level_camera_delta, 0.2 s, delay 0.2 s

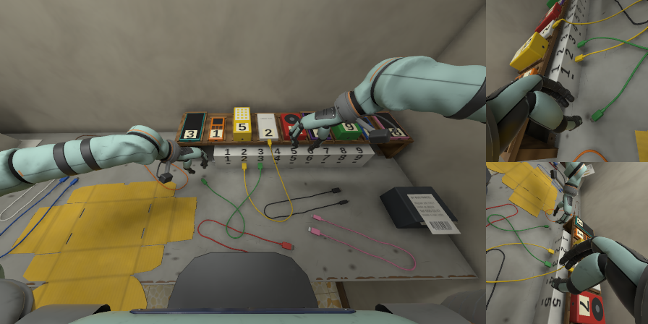R 161 318 288, 0 100 1, -94 0 34, 27, tips 12 19 105, 20 59 106, 5 59 105. L -152 455 306, 0 100 0, -75 0 -66, 26, tips 13 -20 104, 20 -59 105, 5 -59 105. Base. Head 0 48. Camera 536, 0 81 59, 100 0 0

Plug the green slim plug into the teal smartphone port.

Rt500500500i500500500 L502507499500500500499t500500500i500501500m500501499 B500500500
